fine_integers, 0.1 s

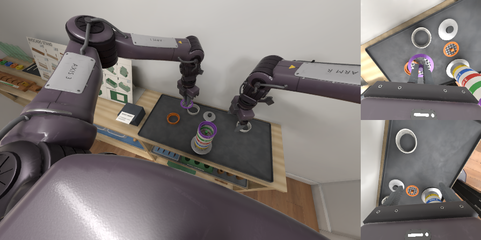R 508 -111 170, -1 0 -100, -91 -42 0, 95. L 555 145 162, 1 0 -100, -47 -88 0, 12. Base. Camera 122 25 672, 50 19 -85, 35 -94 0
50808,-11124,17028,26477,-16880,-87,9515,55498,14540,16171,-30437,7675,-73,1158,0,0,0

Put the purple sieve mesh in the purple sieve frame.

53913,-14337,13716,26484,-16904,-1,9515,52213,11389,19389,-30382,8088,54,826,1,2,0
